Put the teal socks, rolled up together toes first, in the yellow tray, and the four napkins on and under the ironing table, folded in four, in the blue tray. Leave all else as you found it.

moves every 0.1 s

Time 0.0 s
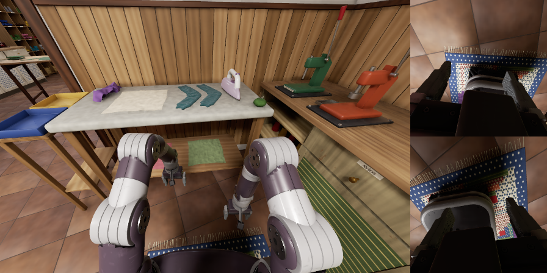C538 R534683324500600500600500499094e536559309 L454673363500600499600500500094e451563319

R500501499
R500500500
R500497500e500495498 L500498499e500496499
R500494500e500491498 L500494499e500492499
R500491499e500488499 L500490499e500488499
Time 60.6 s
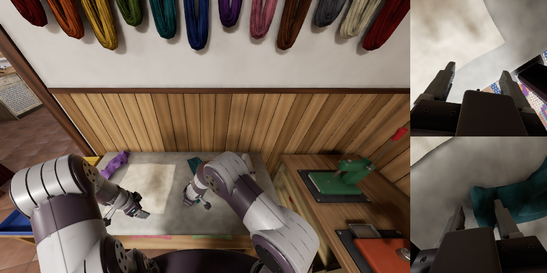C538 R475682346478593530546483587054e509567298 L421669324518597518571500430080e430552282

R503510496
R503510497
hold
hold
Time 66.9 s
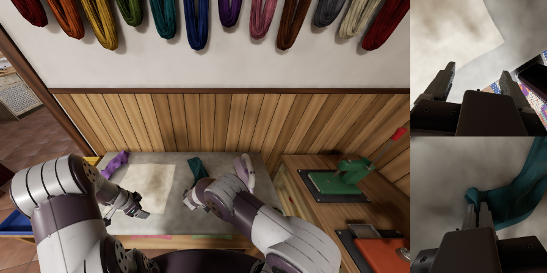C538 R477685352489584553542456579008e509578291 L421670325518597518571500430080e430553282

R501502498499500501500
R501499499495499505500
R502496499491497509500
R503493499490497511500
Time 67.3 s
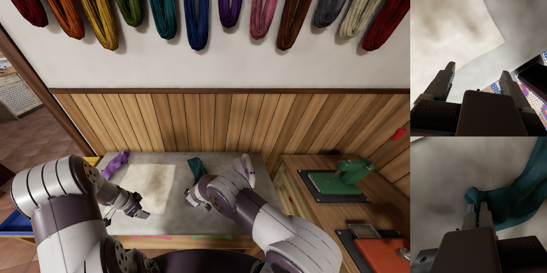C538 R477685352485586548543462582008e512576292 L421670325518597518571500430080e430553282

R502492499490498511500
R502493499489499511500
R503495499489500511500e510500523
R503496501489500510500e509503524
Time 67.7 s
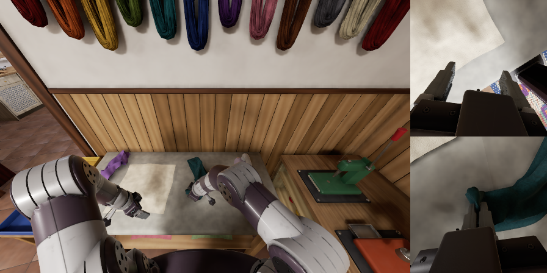C538 R478681353468589532546485587008e518573296 L421670324518597518571500430080e430553282

R504496501489499508500
R503496502488500508500
R503497502488500507500
R503497503488500507500
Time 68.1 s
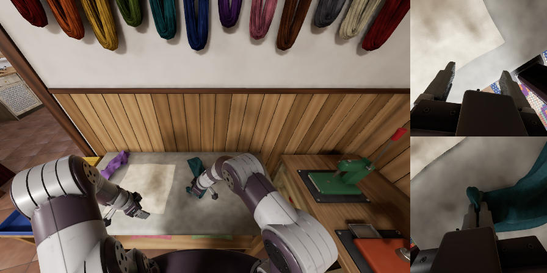C538 R479679355457589517546506588008e521572303 L421670324518597518571500430080e430553282

R503497502488500507500
R503497503488500507500
R504498504488500506500
R504499504487500506500
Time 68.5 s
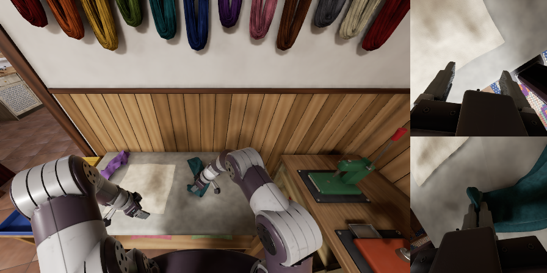C538 R480678357449586501545526586008e524574311 L421670324518597519571500430080e430553281

R504500504487499505500
R504500504487499505500
R503499504487499505500
R503500504487499505500
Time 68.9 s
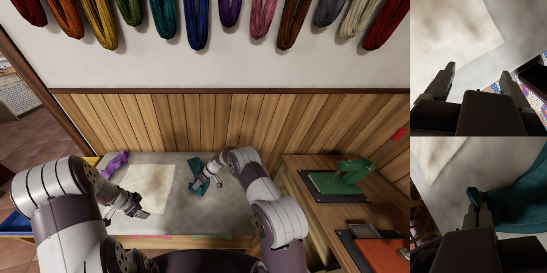C538 R481678359443580483541546579008e526581319 L421670324518597518571500430080e430553281

R504501504487499505500
R503503503487499505500
R503504503487499505500
R503505503487499506500
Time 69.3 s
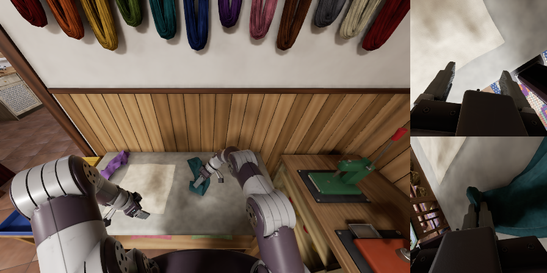C538 R482679362438571467536563569008e529592326 L421670324518597519571500430080e430553281

R504505502487498506500
R504505502487498506500
R503505501487499505500
R503504499489499505500
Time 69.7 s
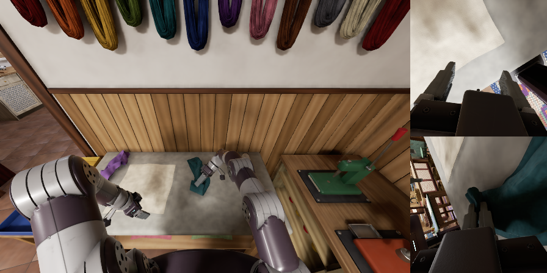C539 R484681364435558452529578555008e531609331 L421670324518597519571500430080e430553281

R502502498491499505500
R502501494492499504500e504555503 Le497504514
R502500490495499502500
hold
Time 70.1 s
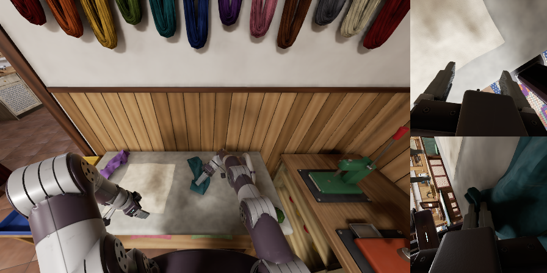C539 R485681365433549444524585547008e532621333 L421668324518597518571500430080e430551281

R501497490
hold
hold
hold
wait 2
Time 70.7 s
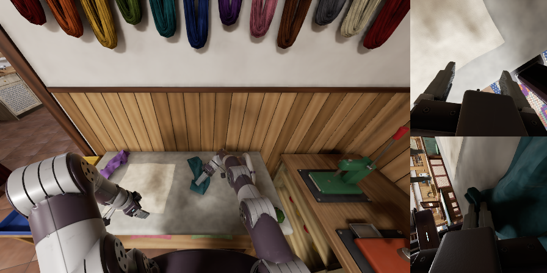C538 R484681365433549444524585546008e532621333 L421668324518597518571500430080e430551281

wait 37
R501498492501501500506
R501498493502502500511
R502498492502502500500
R502497493503501499500
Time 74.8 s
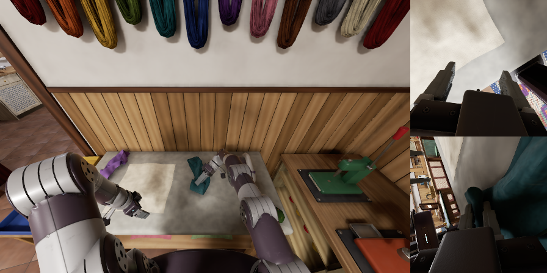C539 R484681365432550446525585547019e532618333 L421668324518597518571500430080e430551281

R503498497505501497500
R504498500507500496500
R504497501509500496500e500499502
R504497501508500496500e500497503
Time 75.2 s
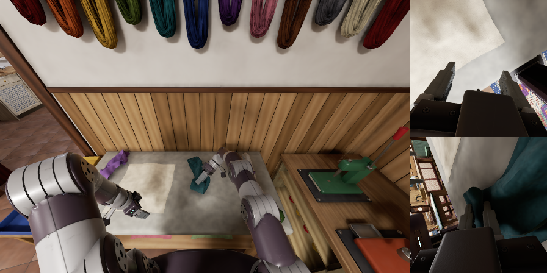C539 R485681367435558452529578555019e532611333 L421669324518597518571500430080e430551281

R503497499505500498500e501508503
hold
R501499496
hold
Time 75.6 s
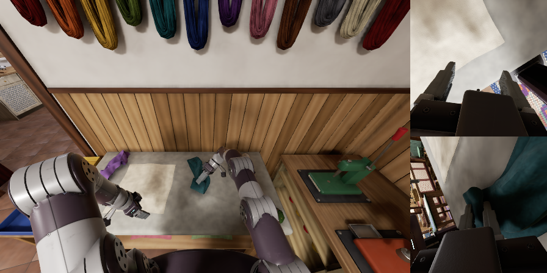C538 R486681368436562454530575558019e531608334 L421669324518597518571500430080e430552282

hold
hold
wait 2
R501498494
hold
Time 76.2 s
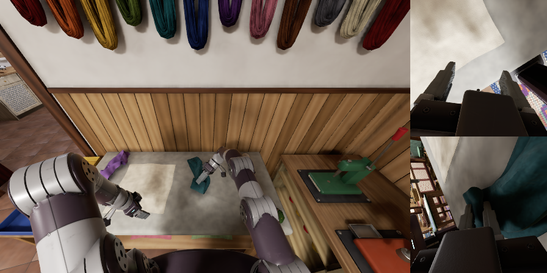C539 R486681368436561454530575558019e531607334 L421669324518597518571500430080e430552282

hold
hold
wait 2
R501499496505500497509
R501499497509500495514
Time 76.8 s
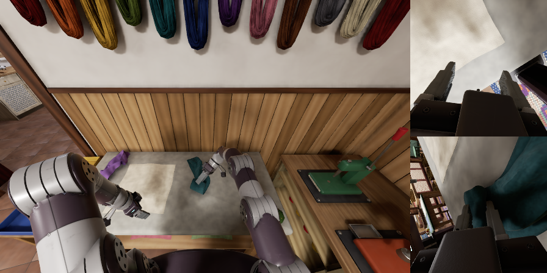C539 R486680368438565457533572562033e531605333 L421669324518597518571500430080e430552282

R501499498509500495500
R501499498508500495505
R502500499509500495500
R502500499509500496504
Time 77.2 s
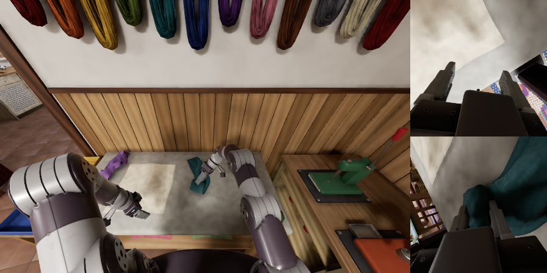C538 R487680369443575466538561570042e529595331 L421669324518597518571500430080e430552282

R501499499508500496500
R501499499508500495504
R502499499509500495500
R502499499508500496500
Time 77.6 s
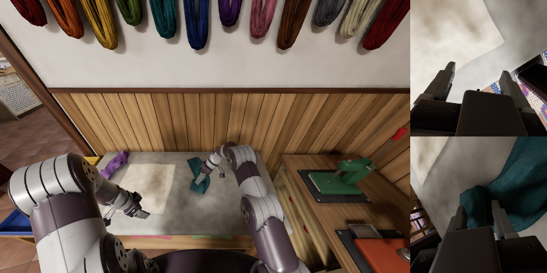C538 R487680370448582476541549577046e528588329 L421669324518597518571500430080e430552282

R501499498505500498500
hold
hold
hold
R501499498
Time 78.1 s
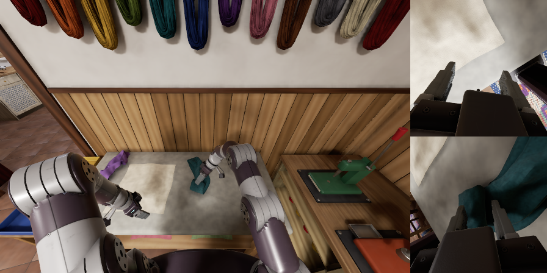C539 R487680370449583478542546578046e527585328 L421669324518597518571500430080e430552282

R501498498
R501497498501499500500
R501497498
R501497498501500499500
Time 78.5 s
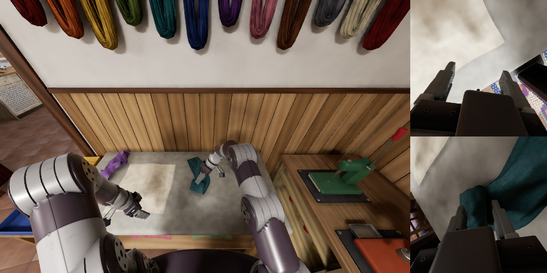C538 R487679370450584478541546579046e527585328 L421669324518597518571500430080e430552282

R501497498502500499500
R501497498502500499500
R501497498502500499500
hold
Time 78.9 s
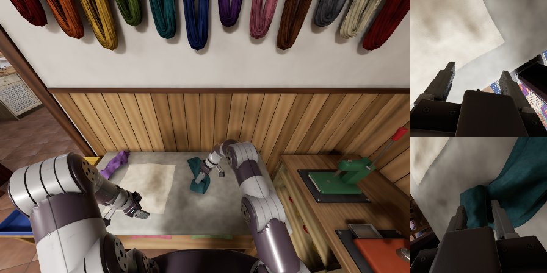C538 R487677370452585480542542580046e527582327 L421669324518597518571500430080e430552282

hold
hold
hold
R501493498506501500503
R501485499511501500504
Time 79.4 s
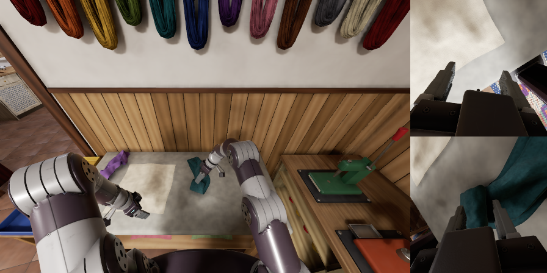C539 R487675370452586486543538582050e527580325 L421669324518597518571500430080e430552282

R501482499513502499500
R503483498512502499500 L502500498500501500497
R514488492510501499500 L508500503500507500497
R525493485507500499500 L515499509501513500500
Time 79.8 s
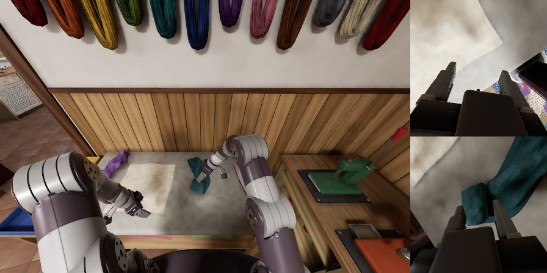C538 R491669369453588501545523586050e528568319 L423669326519597517566500425077e430552283

R531496482506500499500 L519499511501516499500
R531496481505500498500 L519498510500516499497
R531496481505500498500 L518498510500516499500
R530496481505500499500 L518498510501516499500
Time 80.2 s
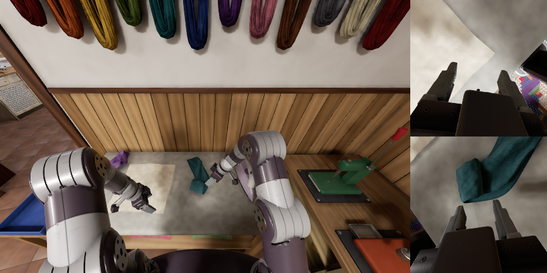C538 R504667362455589509546515587050e534560313 L431668331524596512546499411074e432552287

R530496481505500499500 L518498511501517499500
R530496481505500499500 L518498511501516500496
R530497481505500499500 L518499511501516500500
R530497480505500499500 L519499511501516499500
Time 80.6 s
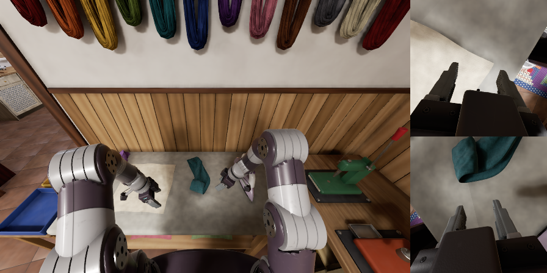C538 R517665354457589516547507588050e541554307 L438667336526596506523500403070e435553291

R525499480504500499500 L523501513502516498500
R519501479 L529503514504515498496
R516502479501500500500 L532505515505514498500
R516502478502500501500 L533505515505514497500
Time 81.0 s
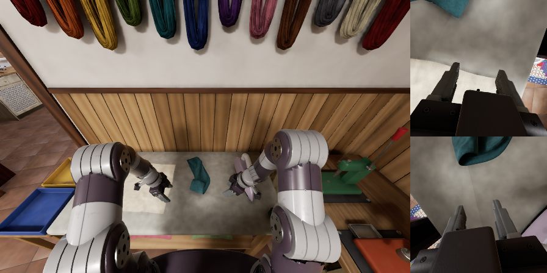C538 R525664346457588519547504588050e547551302 L451669343530595504500505400066e440556296

R516502478 L532505515504514497500
R516501479501500500500 L532505515505515497496
R516502479501500500500 L532506515505515497500
R516502479502500501500 L532505515505514497500
